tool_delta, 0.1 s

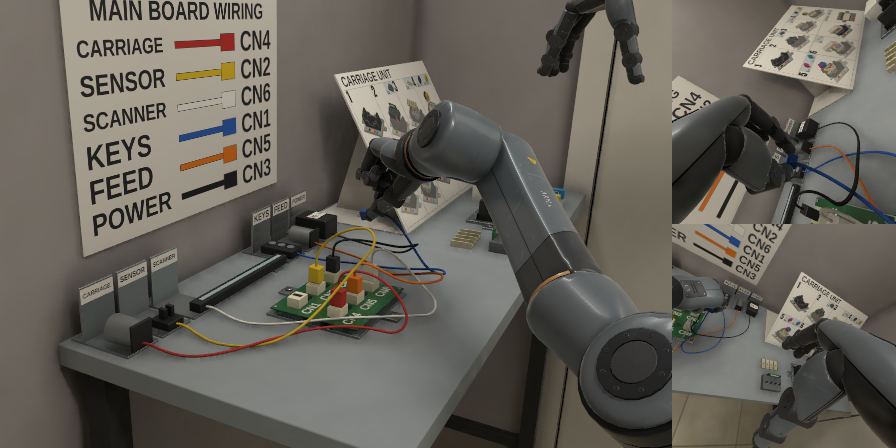R 325 70 876, 0 100 0, -65 0 76, 96, tips 17 -13 122, 29 106 124, 6 107 125, -18 107 121. L 62 262 893, -39 85 35, 11 43 -90, 0, tips 10 -34 123, 24 -57 125, 6 -44 65, -13 -41 58. Base. Camera 378, 1 31 95, 100 -3 0

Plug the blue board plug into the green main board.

L473510488492513469499t510475491i498524488m500500499r500499499 B500500500
